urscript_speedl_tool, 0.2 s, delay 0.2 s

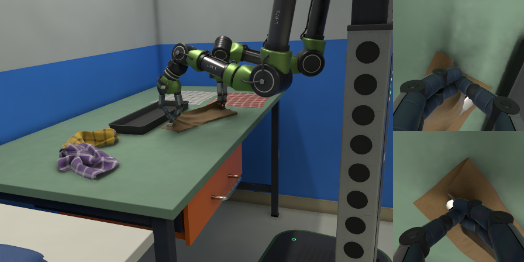R 88 344 1596, 0 100 -2, 10 -2 -99, 0, tips 0 -1 144, 12 2 147, -12 8 146. L -111 345 1384, 1 100 0, -96 1 27, 0, tips 0 5 146, 12 -4 147, -12 -7 147. Base. Camera 1204, -1 28 96, 100 5 0

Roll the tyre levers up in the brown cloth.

speedl(in_tool([0.025, -0.010, -0.030, 0.05, -0.02, -0.06]), a=5) # right
rq_move(255) # right
set_thumb([0.000, 0.000, 0.000]) # right
set_index([0.000, 0.000, 0.000]) # right
set_middle([0.000, 0.000, 0.000]) # right
speedl(in_tool([0.003, -0.025, -0.031, -0.03, -0.01, -0.09]), a=5) # left
rq_move(255) # left
set_thumb([0.000, 0.000, 0.000]) # left
set_index([0.000, 0.000, 0.000]) # left
set_middle([0.000, 0.000, 0.000]) # left
set_base([0.000, 0.000, 0.00])
